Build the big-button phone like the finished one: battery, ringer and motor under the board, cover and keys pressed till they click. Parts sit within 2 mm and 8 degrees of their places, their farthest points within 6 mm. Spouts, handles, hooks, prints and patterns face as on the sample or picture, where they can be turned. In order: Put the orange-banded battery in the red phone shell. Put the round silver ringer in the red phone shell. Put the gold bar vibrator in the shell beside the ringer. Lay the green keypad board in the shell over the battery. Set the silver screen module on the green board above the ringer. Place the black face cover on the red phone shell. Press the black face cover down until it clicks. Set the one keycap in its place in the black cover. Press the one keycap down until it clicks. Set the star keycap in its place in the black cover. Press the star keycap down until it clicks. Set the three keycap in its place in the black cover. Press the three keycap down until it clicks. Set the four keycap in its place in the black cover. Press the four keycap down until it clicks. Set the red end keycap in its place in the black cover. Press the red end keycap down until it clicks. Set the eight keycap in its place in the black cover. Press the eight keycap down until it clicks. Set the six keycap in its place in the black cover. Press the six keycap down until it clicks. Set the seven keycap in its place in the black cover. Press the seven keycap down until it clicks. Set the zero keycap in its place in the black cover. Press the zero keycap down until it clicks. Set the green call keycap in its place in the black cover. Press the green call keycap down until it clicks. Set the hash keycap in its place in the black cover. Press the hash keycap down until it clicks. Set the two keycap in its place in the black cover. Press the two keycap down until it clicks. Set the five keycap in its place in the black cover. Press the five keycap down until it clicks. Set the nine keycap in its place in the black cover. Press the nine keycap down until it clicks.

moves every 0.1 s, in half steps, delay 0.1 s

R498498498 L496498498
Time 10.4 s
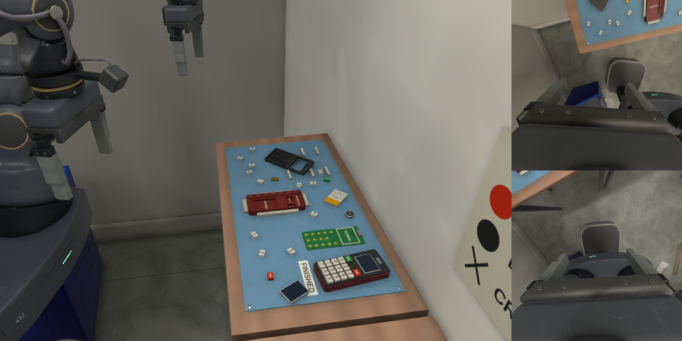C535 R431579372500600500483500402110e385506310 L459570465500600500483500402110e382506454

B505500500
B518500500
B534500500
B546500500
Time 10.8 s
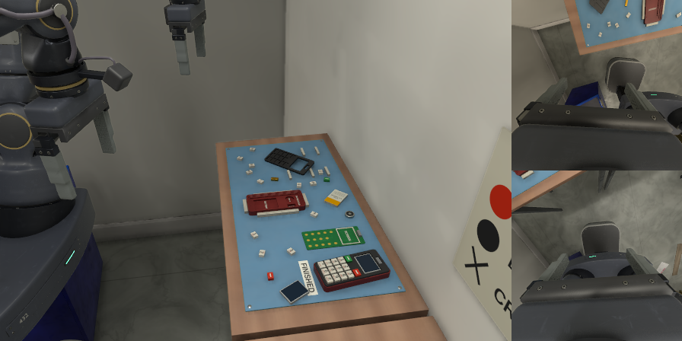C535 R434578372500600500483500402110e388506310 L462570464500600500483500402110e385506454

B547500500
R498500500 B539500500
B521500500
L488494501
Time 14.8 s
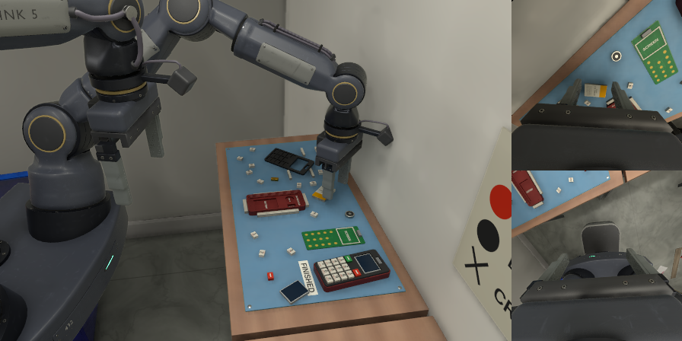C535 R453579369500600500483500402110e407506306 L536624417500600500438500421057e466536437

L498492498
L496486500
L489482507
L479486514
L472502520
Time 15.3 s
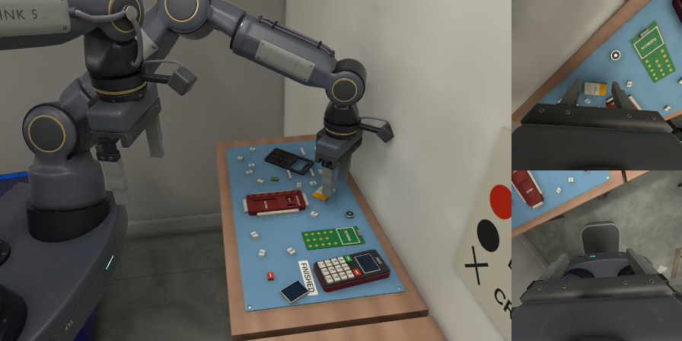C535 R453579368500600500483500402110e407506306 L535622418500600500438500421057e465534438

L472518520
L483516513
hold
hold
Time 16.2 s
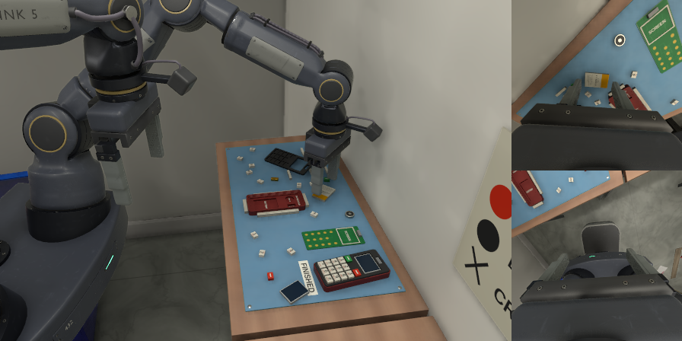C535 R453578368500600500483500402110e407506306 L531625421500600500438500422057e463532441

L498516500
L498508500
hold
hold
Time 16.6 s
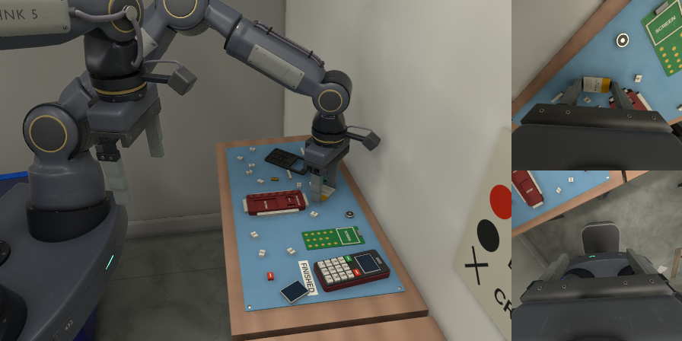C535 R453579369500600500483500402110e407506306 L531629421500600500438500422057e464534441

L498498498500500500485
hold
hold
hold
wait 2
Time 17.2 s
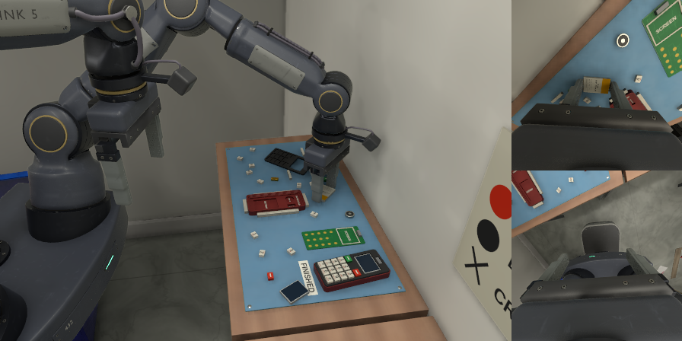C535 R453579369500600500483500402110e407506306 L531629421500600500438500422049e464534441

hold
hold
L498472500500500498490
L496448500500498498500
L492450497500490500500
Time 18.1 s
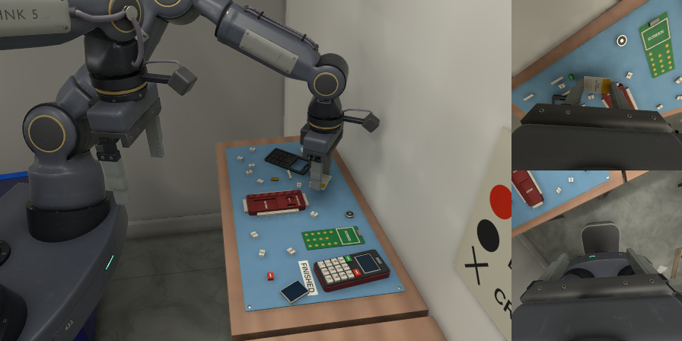C535 R453579369500600500483500402110e407506306 L528620421501600500459501409048e459529440

L449492486504398500500
L447492486504390500500
L447494486504390502500
L445498486504388502500e476476478
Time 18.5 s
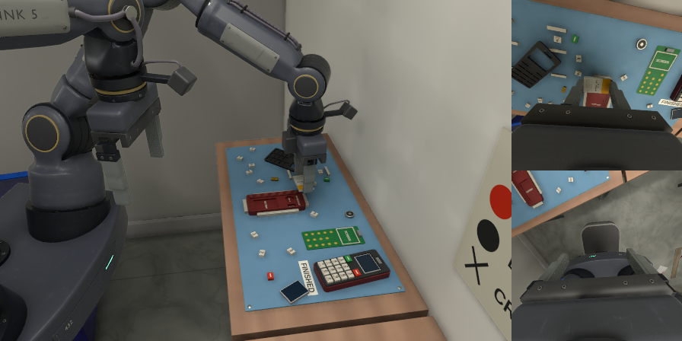C535 R453579368500600500483500402110e407506306 L518619418499600503530503405048e453522434

L445500486504388502500
L445502486502388504500
L445504486502388504500
L453506489502400504500
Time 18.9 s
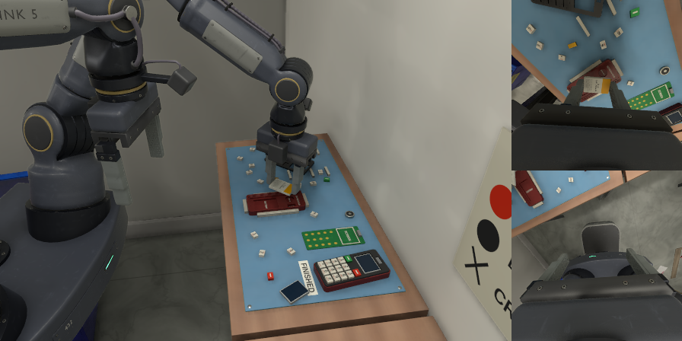C535 R453579368500600500483500402110e407506306 L507620415494600503589506454048e448517430

L459508489502416504500
L471516492500440502500
L480524495500462500500
L490518497500482500500
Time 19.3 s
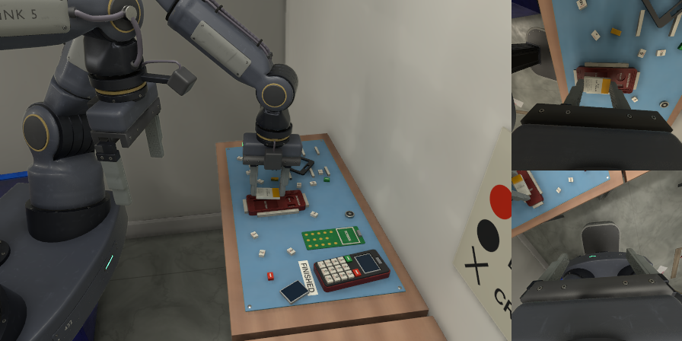C535 R453579368500600500483500402110e407506306 L499623413492600499599508507048e445514426

hold
hold
L498498500500500500500
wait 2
L498504500
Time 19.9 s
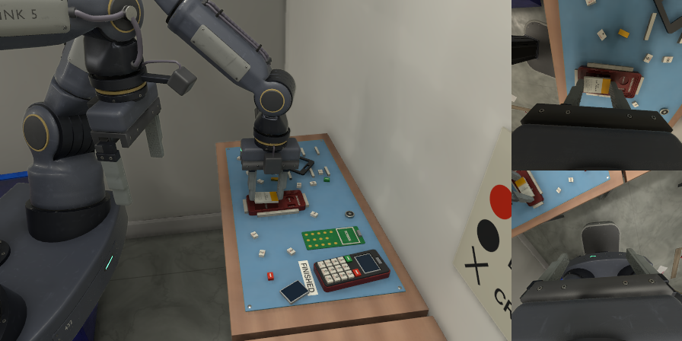C535 R453579368500600500483500402110e407506306 L499624413491600499599509512048e446515426

L500508500
L498510500
L498510500
L498510500
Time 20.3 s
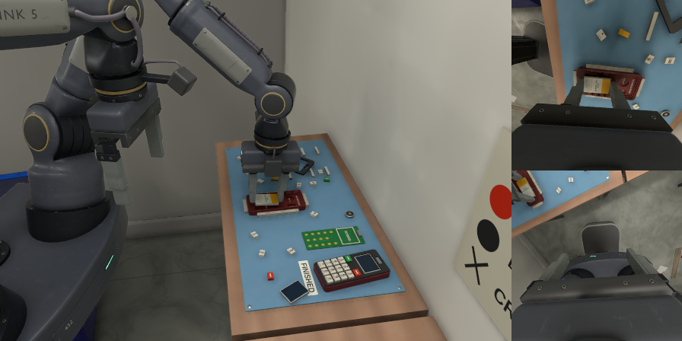C535 R453579368500600500483500402110e407506306 L499626413491600499599509512048e447515425

L498510500
hold
L500502500500500500510
L500500500500500500503
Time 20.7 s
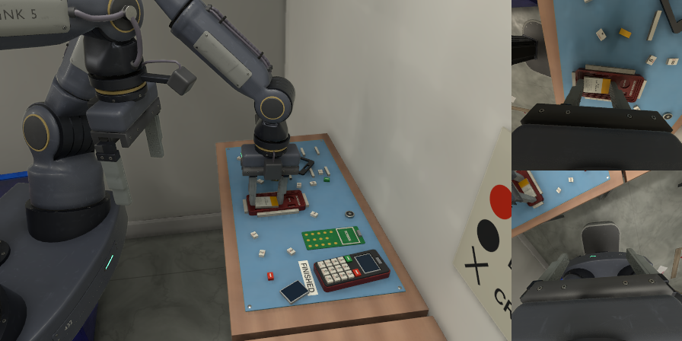C535 R453578368500600500483500402110e407506306 L499628413492600499599508512048e447516425

hold
hold
hold
hold
hold
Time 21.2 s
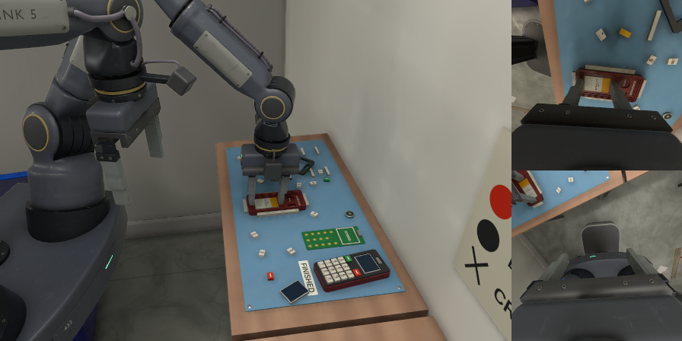C535 R453579368500600500483500402110e407506306 L499628413492600499599508512051e448516425

hold
L498480500
L502460498
L523456492
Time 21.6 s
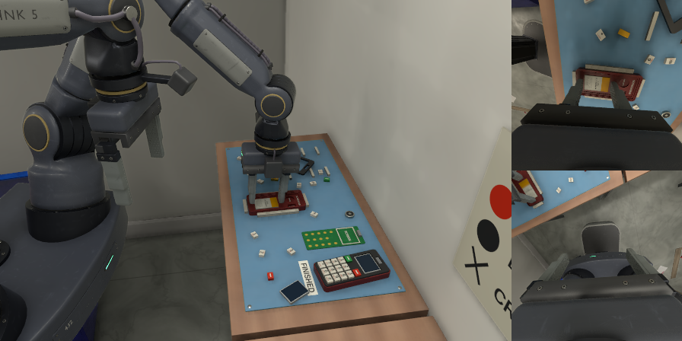C535 R453579368500600500483500402110e407506306 L499626413492600499599508512051e447515425

L551466486500502496500
L584480476500502494500
L610486470501502492500
L623496465501502492500
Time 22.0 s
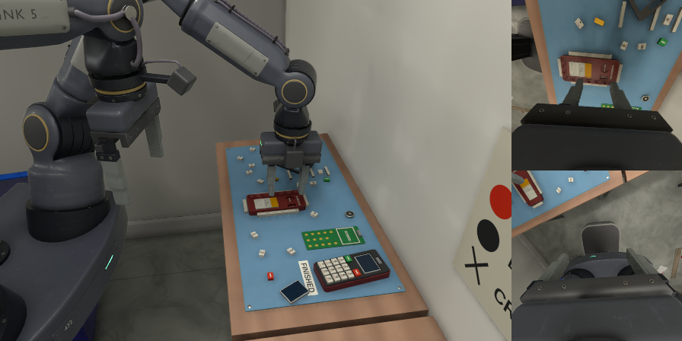C535 R453578368500600500483500402110e407506306 L512619410494600499599506511051e449517423

L621506467501504492500
L600522471501504492500
L572530479
L535522491500500496500
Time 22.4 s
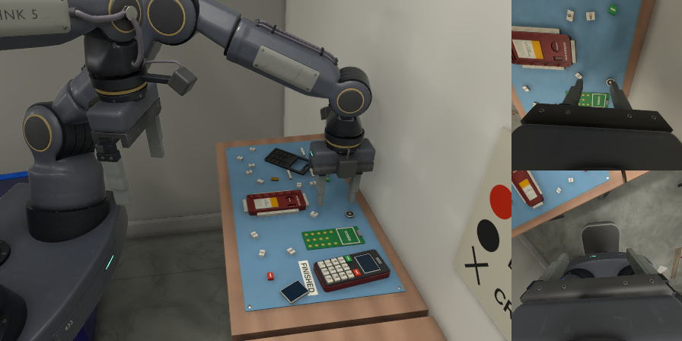C535 R453579368500600500483500402110e407506306 L535622403499600500600501508051e463530416

L512508497
L500498500
hold
hold
hold
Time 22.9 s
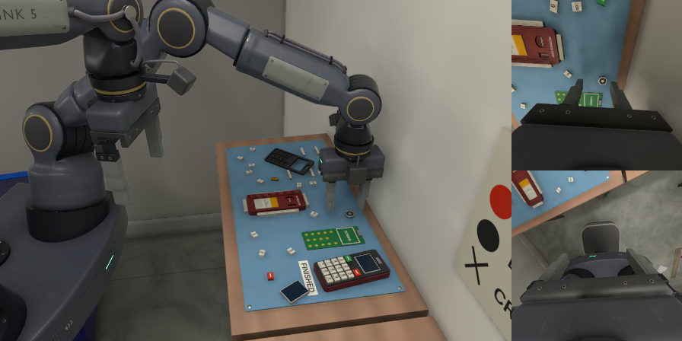C535 R453578368500600500483500402110e407506306 L538624402500600500600500508051e467535414

L498512500
L498524502
L498526502
L498516500
L498508500
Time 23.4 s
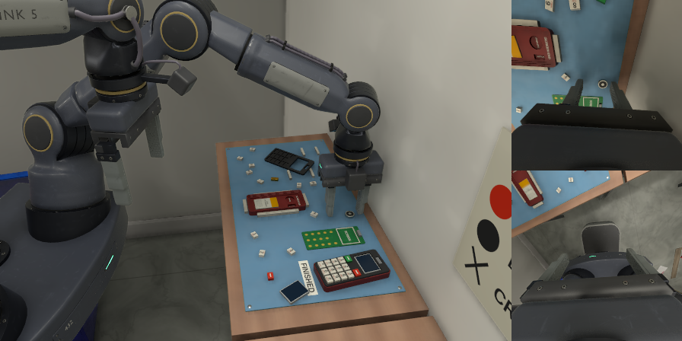C535 R453579368500600500483500402110e407506306 L538628403500600500600500508051e468536414

hold
L498498500
L498498500500500500460
hold
L498498500
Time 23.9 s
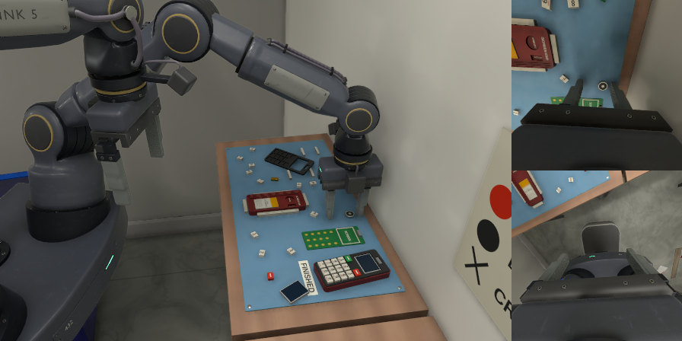C535 R453579368500600500483500402110e407506306 L538629403500600500600500508051e468537414

hold
hold
hold
hold
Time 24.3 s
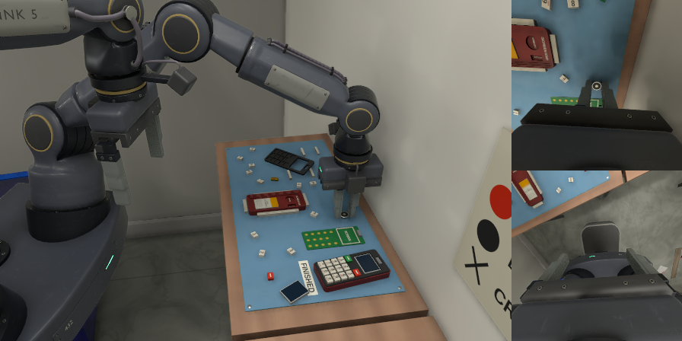C535 R453579368500600500483500402110e407506306 L538629403500600500600500508018e468537414

hold
L498472500500500500490
L490448503
L446446526500498498500
L398468551500496500500
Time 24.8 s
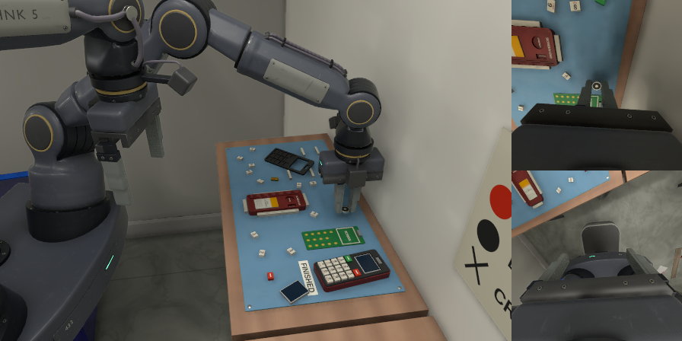C535 R453579368500600500483500402110e407506306 L538624403500600500600500508018e466534415

L371500567e422420556
L377528563500496502500
L423528538
L467512516
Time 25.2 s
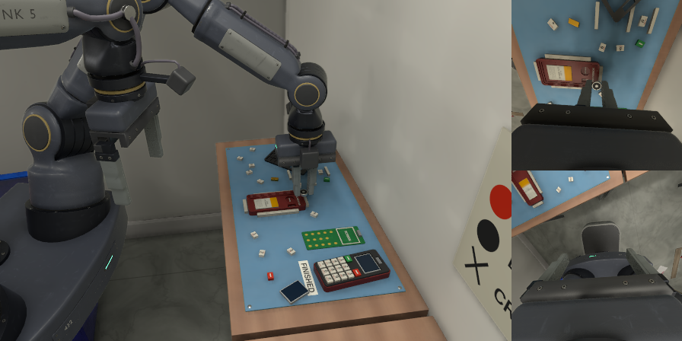C535 R452578369500600500483500402110e407506306 L516623414501600499599499511017e452519424

hold
hold
hold
hold
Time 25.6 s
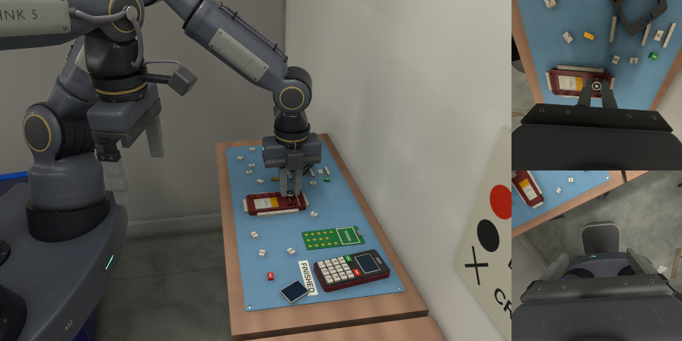C535 R453579368500600500483500402110e407506306 L512625417500600500599500512017e450518425

L498504498
L498510500
L498512500
L498510500
L498510498
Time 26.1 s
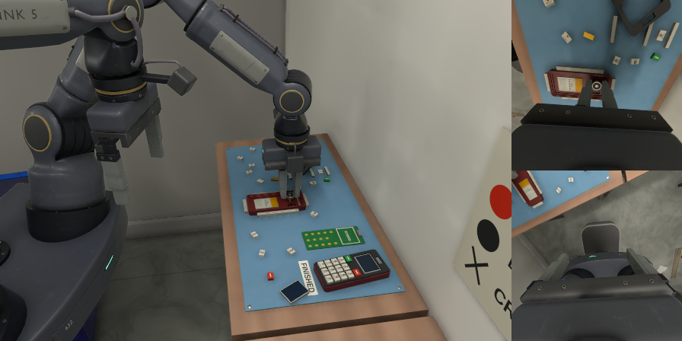C535 R453579368500600500483500402110e407506306 L512627417500600500599500512017e451519425

L498510500
L498508500
hold
hold
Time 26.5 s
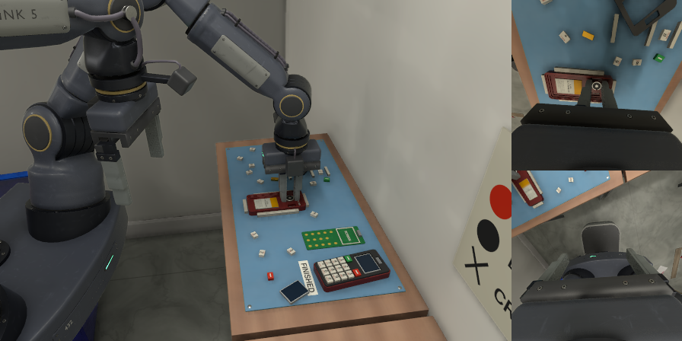C535 R453578368500600500483500402110e407506306 L512629417500600500599500512017e452519425

L498498500
hold
hold
hold
L498498500500500500510
L498498500500500500504
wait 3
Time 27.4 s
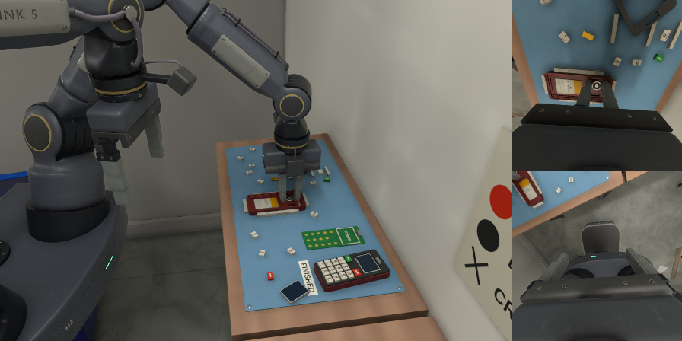C535 R453578368500600500483500402110e407506306 L512628417499600500599501511025e452519425

hold
hold
hold
hold
L498476498
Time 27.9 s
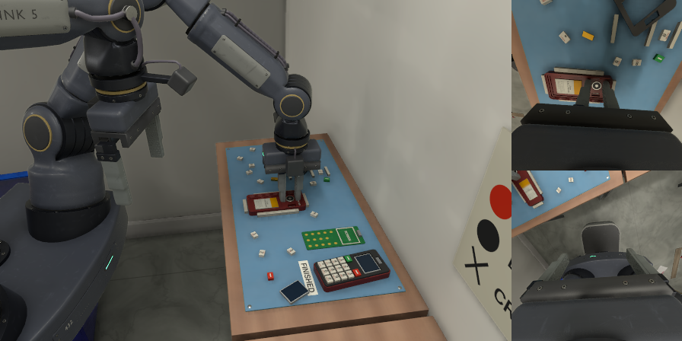C535 R453579368500600500483500402110e407506306 L512628417500600500599500512021e452519425

L496454506500502498503
L485452539500516498500
L470470576500532500500
L465500596500542500500
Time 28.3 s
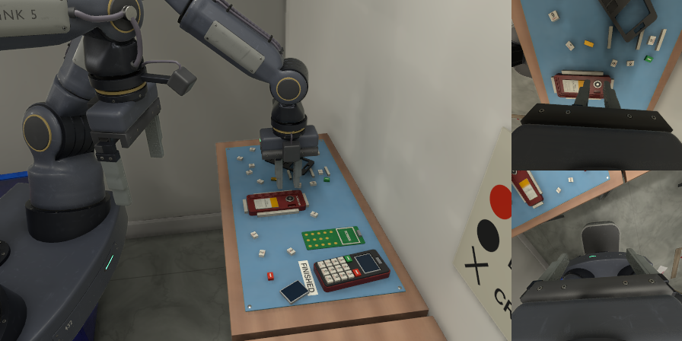C535 R453578368500600500483500402110e407506306 L510621422500600500600500504024e448516428

L467522590500540500500
L478522559500528500500
L490508521
hold
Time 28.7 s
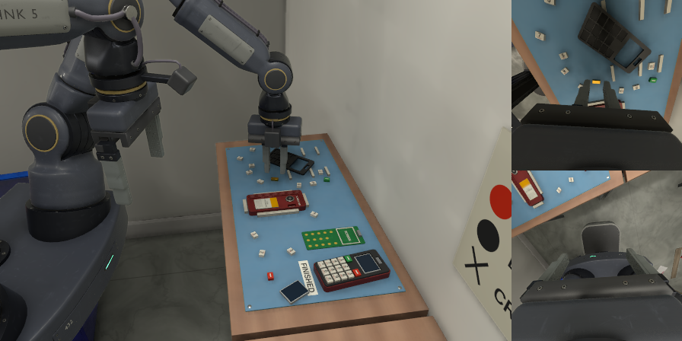C535 R453578369500600500483500402110e407506306 L505624437500600499598499480024e444515438

L498498498
hold
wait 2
L498512500502498500500
L498524500
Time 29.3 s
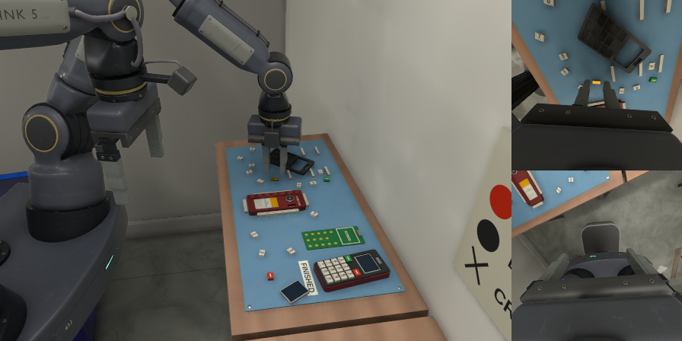C535 R453579369500600500483500402110e407506306 L505624437500600499598499481024e444515438

L498524498500498500500
L498516498
L498508500
hold
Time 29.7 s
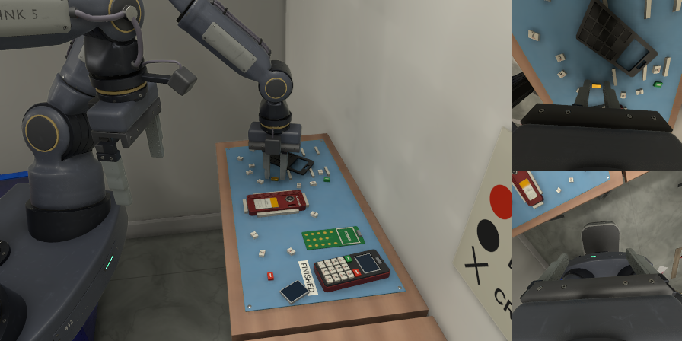C535 R453579369500600500483500402110e407506306 L505629437500600500598500482024e447517437

hold
L498498498500500500485
hold
hold
hold
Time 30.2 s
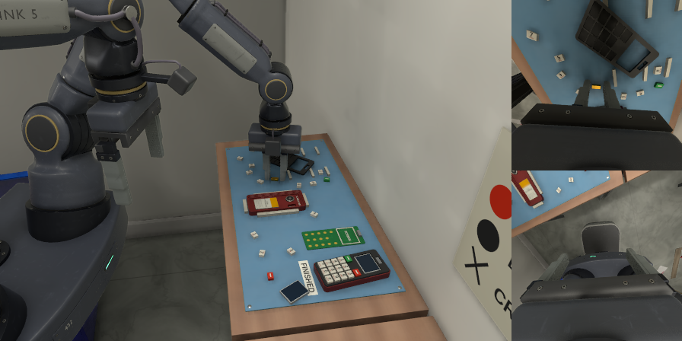C535 R453579369500600500483500402110e407506306 L505629437500600500598500482019e447517437

hold
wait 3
L496472500
L499450492500498500500
L514446451500484500500
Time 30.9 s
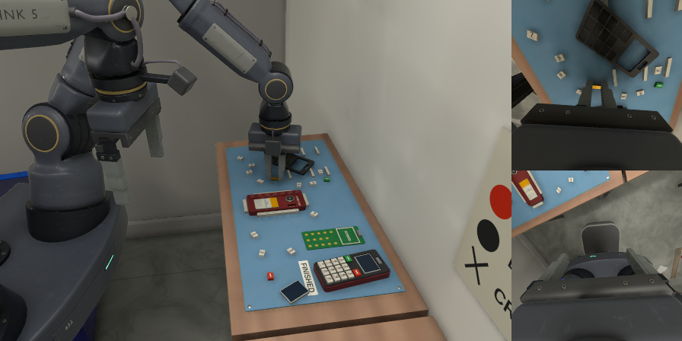C535 R453579369500600500483500402110e407506306 L505628437500600500598500482016e446517437

L527468406500468500500
L535502380500460500500
L533528382500460500500
L520528425500474500500
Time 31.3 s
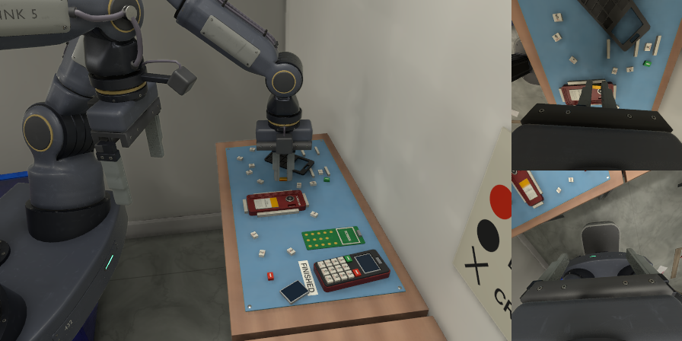C535 R453579368500600500483500402110e407506306 L510621421500600500600500500016e447516429

L506510472
hold
hold
hold
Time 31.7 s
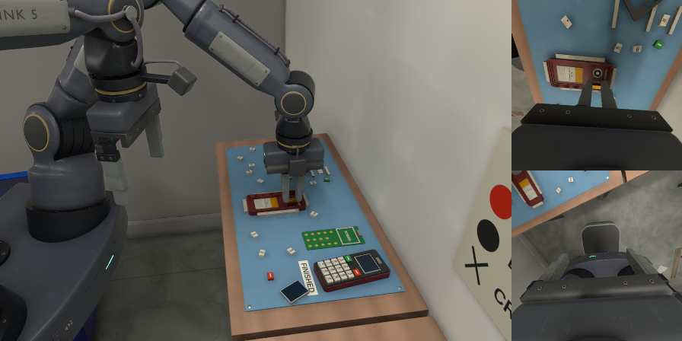C535 R453579368500600500483500402110e407506306 L512625412500600500599500512016e451518422

hold
L498502500
L498508500
L498510500
L498510500
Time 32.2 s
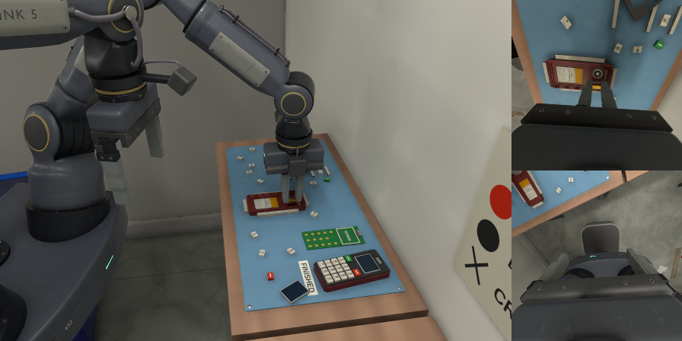C535 R453578368500600500483500402110e407506306 L512626412500600500599500512016e451519422

L498512500
L498512500
L498508500
hold
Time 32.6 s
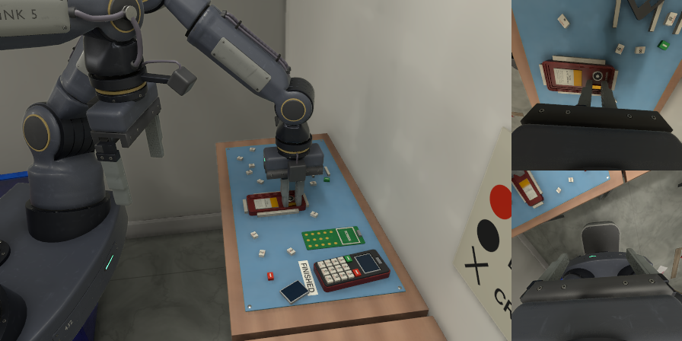C535 R453579368500600500483500402110e407506306 L512628412500600500599500512016e453520422

hold
L498498500
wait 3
L498498500500500500510
L498498500500500500503
hold
hold
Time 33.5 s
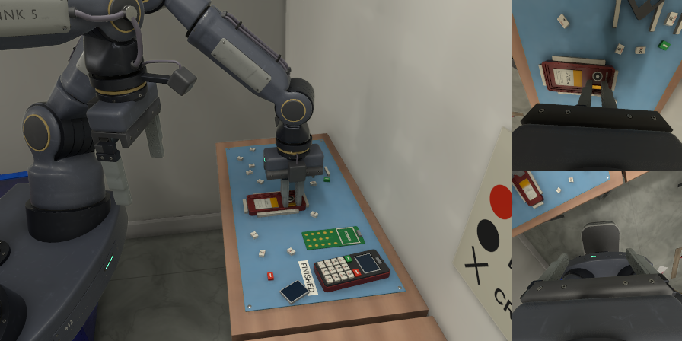C535 R453579368500600500483500402110e407506306 L512628412500600500599500512016e453520422

hold
hold
hold
R490498477 L498476500
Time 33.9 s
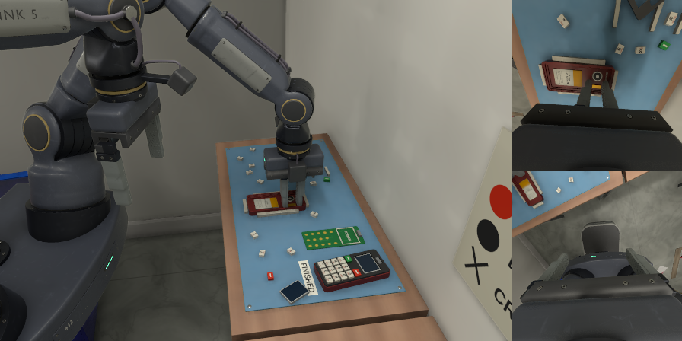C535 R453579368500600500483500402110e407506306 L512629412500600500599500512019e453520422

R482498451 L500454498500504500504
R470498418 L509452489500518498500
R463500397 L522470478500540500500
R460500385 L547482461500572500500
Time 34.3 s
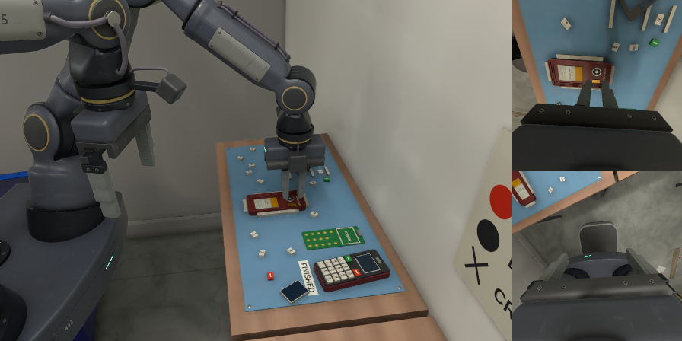C535 R450578360500600500483500402110e399505301 L513622411500600500600500507019e450518423

R460500387 L564486449500600500500
R467500405 L572492441500614500500
R475498434 L572496441500616498500
R486498467 L574504441500616498500
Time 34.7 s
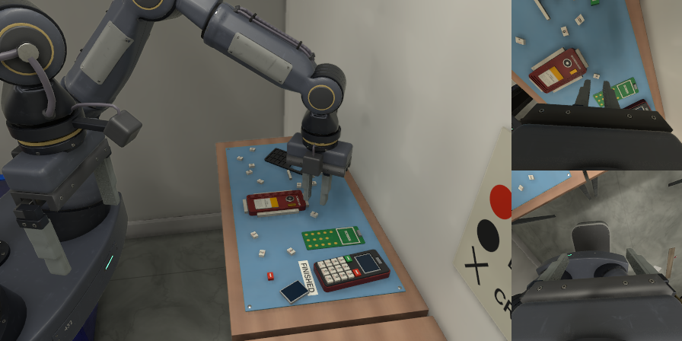C535 R442579337500600501483501402110e378506294 L525619402500600500584500446023e458525421

R493498489 L570510443500610498500
L555522456500586500500
L536528469500560500500
L515518487500530498500
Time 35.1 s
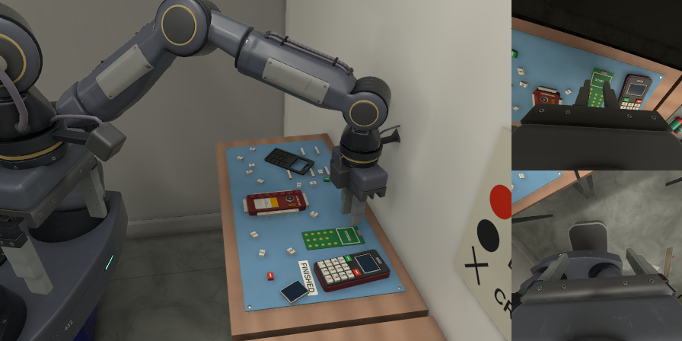C535 R441579333500600500483500402110e374506294 L540622390500600500525500403023e470539417

L504506494498512498500
hold
hold
R500500500
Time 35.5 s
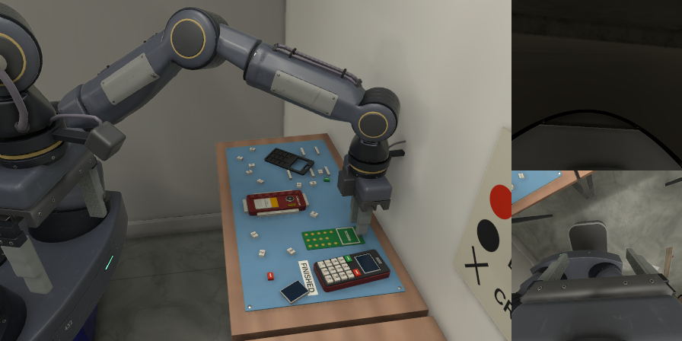C535 R441578333500600500483500402110e374506294 L542624388500600500511500401023e472542416

hold
hold
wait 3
R496498500
hold
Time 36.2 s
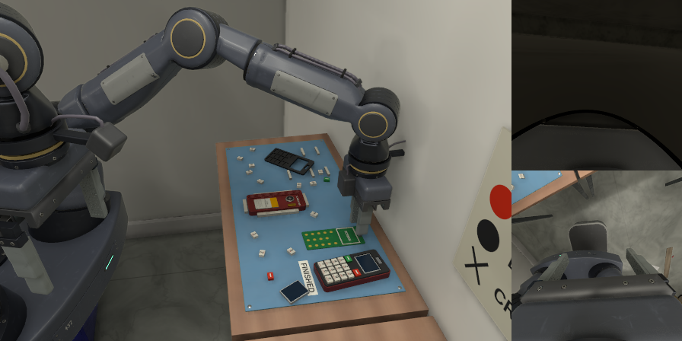C535 R441579333500600500483500402110e374506294 L542624388500600500512500401023e472542416

hold
hold
L498512502
L498524502
L498526502
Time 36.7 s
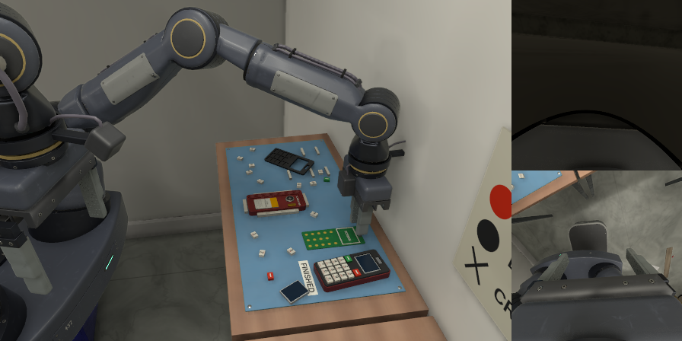C535 R441578333500600500483500402110e374506294 L542625388500600499512499401023e472542416

L498518500
L498508500
L498502502
hold
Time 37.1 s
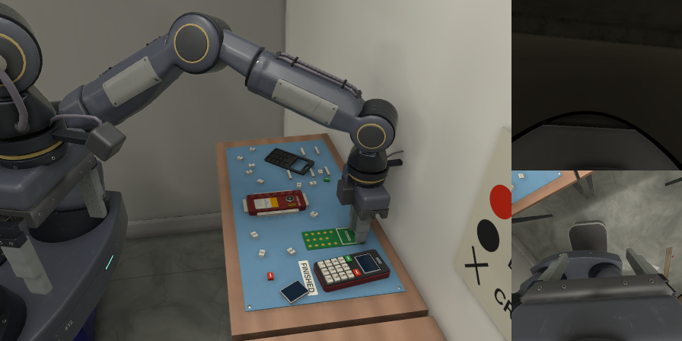C535 R441578333500600500483500402110e374506294 L542629388500600500512500401023e473544416

L498498502500500500486
hold
hold
hold
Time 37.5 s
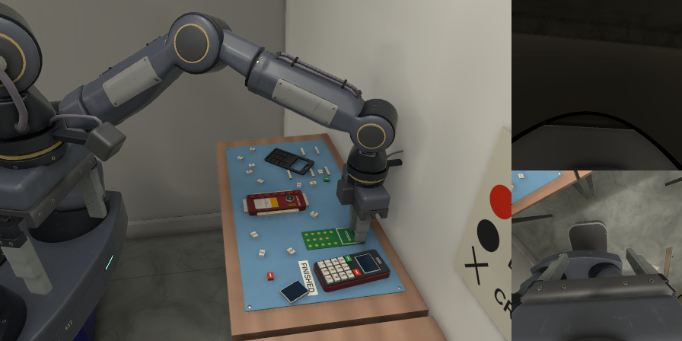C535 R441578333500600500483500402110e374506294 L542629389500600500512500401021e473544416

hold
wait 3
L498472500
L496450502
L481450517
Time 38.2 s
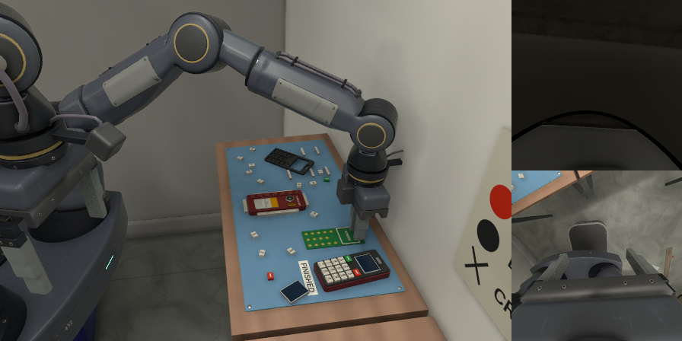C535 R441578333500600500483500402110e374506294 L542628389500600500512500401014e472543416

L461466535
L439478560
L424486577
R498498502 L415496588
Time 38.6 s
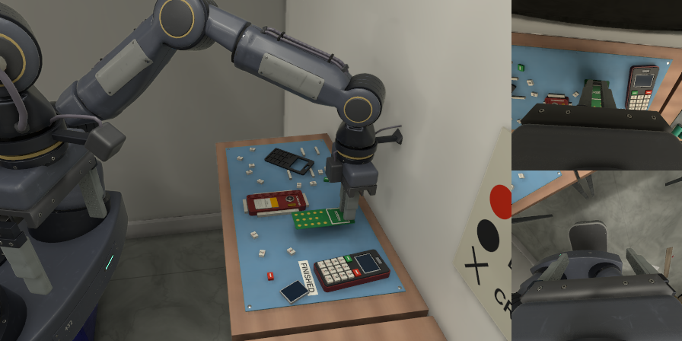C535 R441578333500600500483500402110e374506294 L535620395500600500512500401014e466533422

L418508584
L429524569
L446534550
L472524526
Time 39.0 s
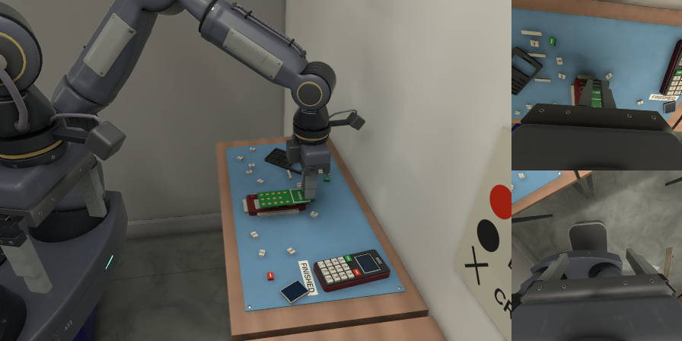C535 R441578333500600500483500402110e374506294 L519621411501600499512499401014e455523433

L489508509
hold
hold
hold
L498504500506500502500
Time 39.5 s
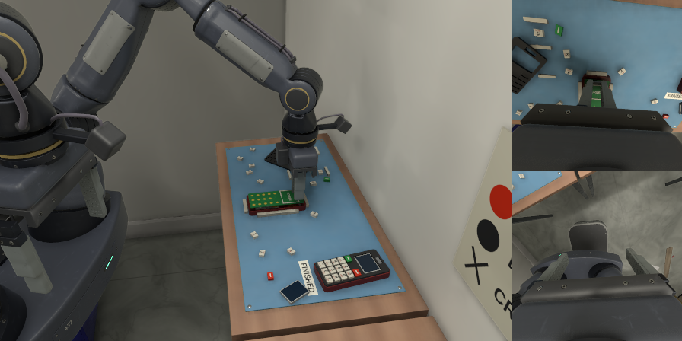C535 R441578333500600500483500402110e374506294 L516625415500600500512500401014e454522435

L498508502508498503500
L498508502
L498504500502500500500
L500502498
